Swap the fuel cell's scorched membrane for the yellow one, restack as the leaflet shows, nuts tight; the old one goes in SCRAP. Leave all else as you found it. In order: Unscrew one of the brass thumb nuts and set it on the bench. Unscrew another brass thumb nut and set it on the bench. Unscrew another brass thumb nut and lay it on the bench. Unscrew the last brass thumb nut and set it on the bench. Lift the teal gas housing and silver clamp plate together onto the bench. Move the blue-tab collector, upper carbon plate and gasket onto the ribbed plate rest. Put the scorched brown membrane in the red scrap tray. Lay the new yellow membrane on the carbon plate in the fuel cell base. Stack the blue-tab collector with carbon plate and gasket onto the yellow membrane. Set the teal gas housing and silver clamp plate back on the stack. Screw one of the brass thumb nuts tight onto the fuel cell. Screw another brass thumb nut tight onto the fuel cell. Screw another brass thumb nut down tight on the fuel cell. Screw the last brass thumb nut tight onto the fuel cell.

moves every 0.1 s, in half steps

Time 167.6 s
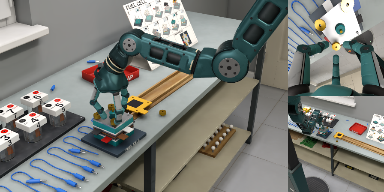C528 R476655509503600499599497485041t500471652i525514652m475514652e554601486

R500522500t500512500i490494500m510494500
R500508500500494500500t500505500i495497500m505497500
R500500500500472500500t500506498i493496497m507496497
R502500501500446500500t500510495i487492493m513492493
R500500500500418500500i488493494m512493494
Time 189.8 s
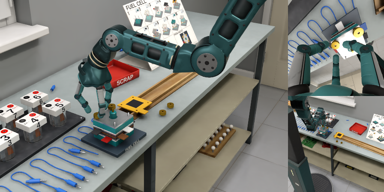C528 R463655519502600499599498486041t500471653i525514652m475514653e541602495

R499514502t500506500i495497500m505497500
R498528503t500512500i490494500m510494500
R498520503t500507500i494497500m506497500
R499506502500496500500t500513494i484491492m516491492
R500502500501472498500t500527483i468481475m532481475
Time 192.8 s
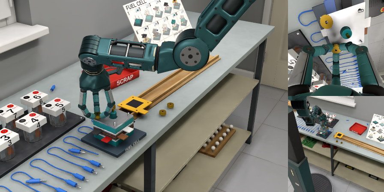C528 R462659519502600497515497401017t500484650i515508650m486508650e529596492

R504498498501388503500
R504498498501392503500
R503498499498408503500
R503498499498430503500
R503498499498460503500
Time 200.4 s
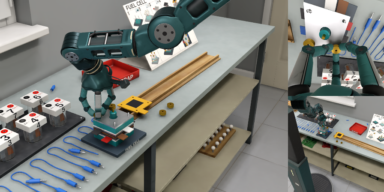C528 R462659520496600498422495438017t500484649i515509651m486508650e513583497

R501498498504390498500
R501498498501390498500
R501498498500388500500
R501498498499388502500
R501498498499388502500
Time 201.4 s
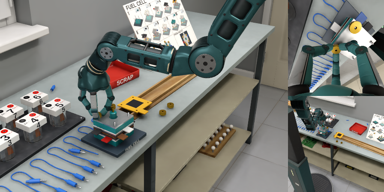C528 R462659519503600500588497453017t500484650i515508651m486508650e540602494

hold
hold
hold
Rt500521488i471483479m527485481
Rt500499500i499500500m501500500
Ri501500500m499500500
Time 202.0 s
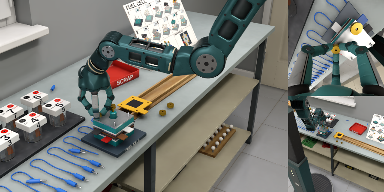C528 R462659519503600500590497456019t500482650i515509651m485509651e540602494

R500498500t500499500
R500490500500506500500t500500499i501501499m500500499
R501480498500516500500t500499499i502501499m499500499
R501480498499536502500t500493500i507504500m494504500
R500486500500558500500t500492502i507504501m493504501
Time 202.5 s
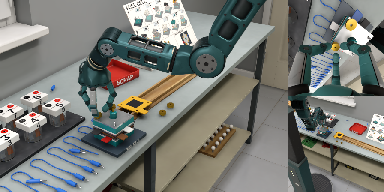C528 R463656519502600498579497439030t500476650i520512651m480511651e540602493

R500492500498582499500i506503502m494504502
R498498499500600500500t500497502
R498500499500608500500i502501501m498501501
R497498501500610500500
R497498501500610500500
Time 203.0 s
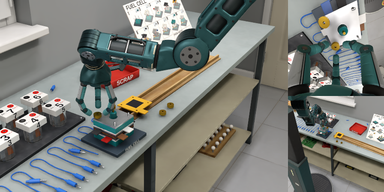C528 R463655519500600497505497400040t500472652i524514652m476514652e529596492

R497500501500608500500
R497500501502610501500
R494500501501610503500
R494498501498610503500
R496498502498608503500
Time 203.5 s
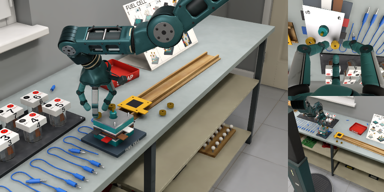C528 R461655519495600499411495454040t500472652i525514652m476514652e513582497

R498500503499610502500
R499500502496610502500
R499498502496608502500
R502500501497608501500
R502500501496610500500
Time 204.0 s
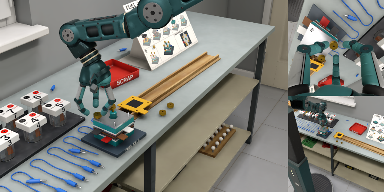C528 R461655520495600503416494554040t500472652i525514652m476514652e507573506

R503500499496610500500
R503500499496610500500
R506500499496608500500
R506500499497608498500
R506500499498610499500
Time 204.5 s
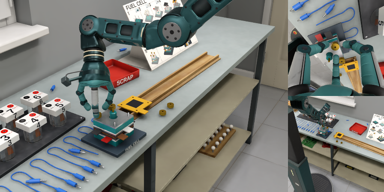C528 R462655519499600503493497600040t500472652i525514652m476514652e521586508

R506500499498610499500
R504502498498608499500
R501502498500608500500
R501500498500610500500
R500500500500610500500
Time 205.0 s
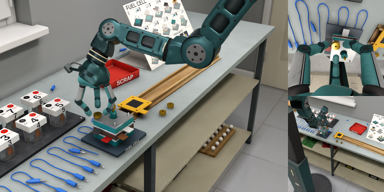C528 R462655519503600501583497556040t500472652i525514652m476514652e536599501

R500500500500606500500
R501500498502590501500
R499500497502570501500
R498500499500540500500
hold
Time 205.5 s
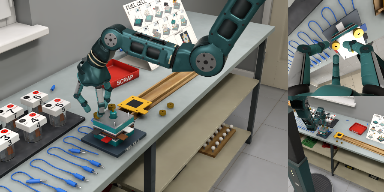C528 R462655519502600500599497486040t500472652i525514652m476514652e541602496

hold
R501502498500500500500
R501500498
hold
hold
hold
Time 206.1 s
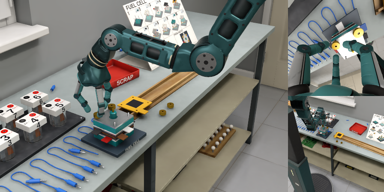C528 R462655519503600500599497485040t500472652i525514652m476514652e541602496

R502516501t500506500i495497500m504497500
R502530501t500511500i490494500m509495500
R500522500t500511500i490494500m510494500
R498506499500494500500t500511495i485491493m515492493
R500500500500470500500t500525484i469482476m530482477
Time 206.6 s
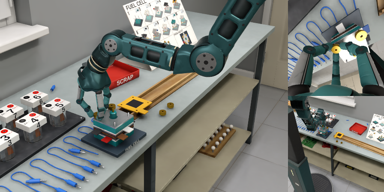C528 R462659519503600500599497486022t500481653i517510653m484510652e541602496

R502500501500444500500t500533475i460477461m538478463
R500498500500418500500t500533477i462478463m537479466
R500498500500400500500t500530480i464479467m535480470
R502498501498390499500t500534475i460477459m539478462
R502496501498388499500t500537471i457475452m542476455
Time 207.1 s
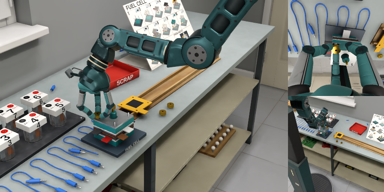C528 R462659519503600502579497561017t500483650i515509651m486508650e535598502

R500498500499390502500t500539469i456474449m543475452
R500498500499388502500
R500496500502390501500
R500498500502390504500
R500496500502388504500
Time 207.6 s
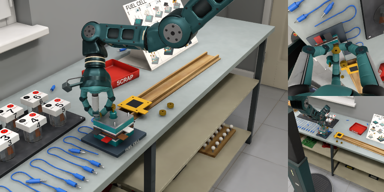C528 R462660519499600504497496600017t500484650i515508651m486508650e520586508

R500496500503388502500
R500496500503390502500
R500496500504390500500
R500496500504388500500
R500496500504388500500
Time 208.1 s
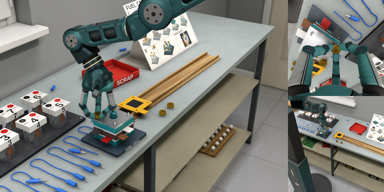C528 R462659519493600502407493537017t500484650i515509651m486508650e508574506

R500496500504390498500
R499498497504390498500
R499498497504388498500
R501496498504390498500
R501498498502390497500
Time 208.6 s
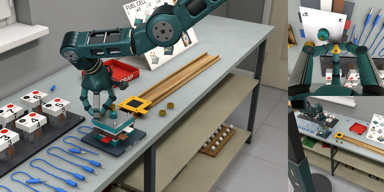C528 R462659519495600499416495446017t500484650i515508651m486508650e514583497

R501498498501390498500
R501498498501390498500
R501498498500388500500
R501498498499388502500
R501498498499388502500
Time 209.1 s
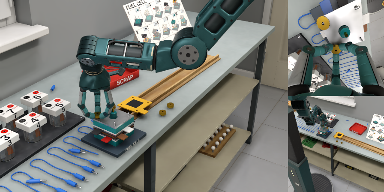C528 R462659519501600497504497400017t500484650i515508650m486508650e529596492

R503498499501388503500
R503498499498392503500
R503498499498408503500
R503498499500428504500
R501498498501460503500
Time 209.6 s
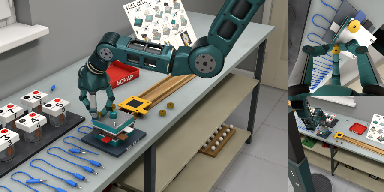C528 R462659519503600499584497446017t500484650i515508650m486508650e540602494

R500498500499486502500
hold
Rt500534475i459475457m540477460
Rt500525484i468481473m531482475
Rt500509496i487492493m512493494
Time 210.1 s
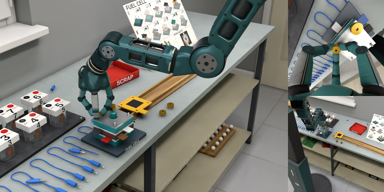C528 R462659519502600499590498456017t500483650i515509651m486508650e540602494

R503498499t500499500i499500500m501500500
Ri501500500m499500500
R500498500498502499500t500499499i501501499m499500499
R500490500498506499500t500499499i501501499m499501499
R500480500500514500500t500495500i505503500m495503500
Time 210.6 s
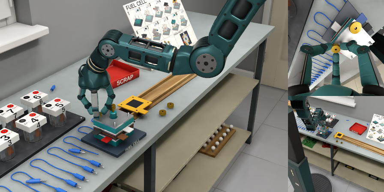C528 R462658519503600498589497454023t500480650i517510651m483510651e540602494

R500478500502536501500t500492501i507504501m492504501
R501484498500558500500t500493502
R501492498498582499500i504502501m496502501
R498498499500600500500m498501501
R497500501501608498500
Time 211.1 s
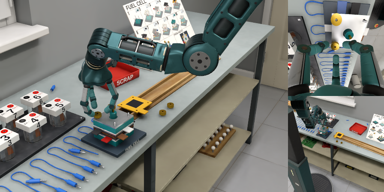C528 R463655519501600497536497407040t500472652i524514652m476514652e535599492

R497500501500610500500
R497500501502610501500
R497500501500610500500
R497498501499610502500
R497500501501610503500
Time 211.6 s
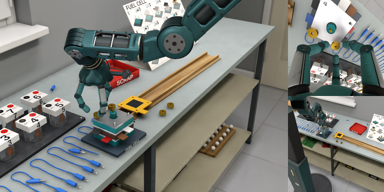C528 R462655519497600498446496416040t500472652i524514652m475514652e519589494

R496500502499610502500
R496498502498610503500
R496498502498608503500
R499500502497608501500
R499498502497610501500
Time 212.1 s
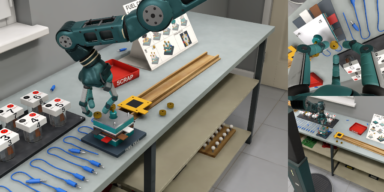C528 R461655519494600501400494504040t500472652i524514652m475514652e507574503

R501500503496610502500
R502500501494610501500
R503500499496608500500
R503500499497608498500
R506500499497610498500
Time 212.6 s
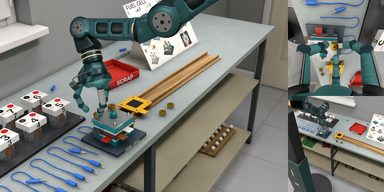C528 R461655520498600504463496593040t500472652i524514652m475514652e514580509

R506500499498610499500
R506502499498610499500
R506502499498610499500
R504500498498610499500
R501500498500610500500
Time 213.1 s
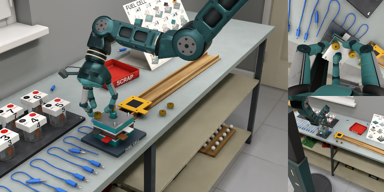C528 R462655519502600502562497579040t500472652i524514652m475514652e530595505

R500500500500610500500
R501500498500610500500
R501500498502606501500
R500500500501590503500
R498500499499570502500
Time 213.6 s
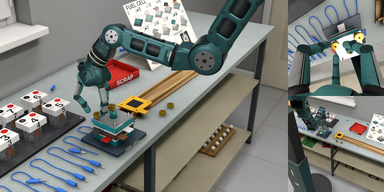C528 R463655519503600500600497503040t500472652i524514652m475514652e540601497

R498500499500538500500
hold
R501502498500502500500
hold
hold
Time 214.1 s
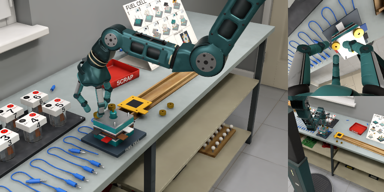C528 R462655519502600499599498485040t500472652i524514652m475514652e541602496

R502516501t500502500i498499500m502499500
R502528501501500498500t500508500i493496500m507496500
R500522500t500511500i490494500m510494500
R498506499500494500500t500504499i495497498m505497498
R500500500500470500500t500519491i476486486m524486486
